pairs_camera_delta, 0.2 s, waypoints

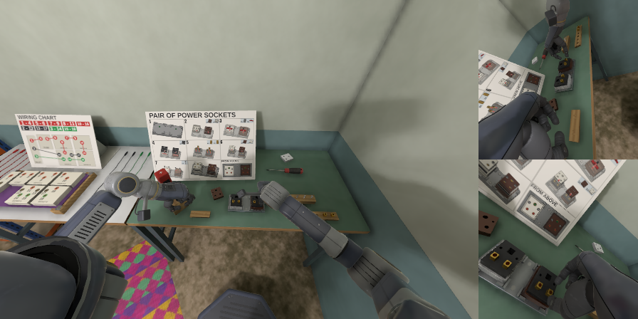R 96 177 710, 0 71 70, 4 -70 71, 10, tips 15 30 125, 15 66 125, 6 44 74, -10 40 66, -21 39 59. L -217 183 615, 0 71 70, -86 35 -36, 4, tips 17 -33 107, 18 -61 108, 6 -43 74, -10 -40 66, -21 -39 60. Base. Camera 694, 0 -71 -70

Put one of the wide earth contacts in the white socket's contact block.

R: position x=+23 y=-19 z=-24 rotation rx=+0.1 ry=-0.5 rz=-0.1 grip=+1 thumb thumb_x=+0 thumb_y=-2 thumb_z=+0 index index_x=+0 index_y=-1 index_z=+0 middle middle_x=+0 middle_y=+0 middle_z=+0 ring ring_x=+0 ring_y=+0 ring_z=+0 little little_x=-1 little_y=+0 little_z=-1 | L: position x=+0 y=+0 z=+0 rotation rx=+0.1 ry=+0.5 rz=+0.5 grip=+1 thumb thumb_x=+1 thumb_y=+0 thumb_z=+0 index index_x=+0 index_y=+0 index_z=+0 middle middle_x=+0 middle_y=-1 middle_z=+0 ring ring_x=+0 ring_y=+0 ring_z=+0 little little_x=+0 little_y=+0 little_z=-1 | base forward=+0 left=+0 turn_left=+0.0
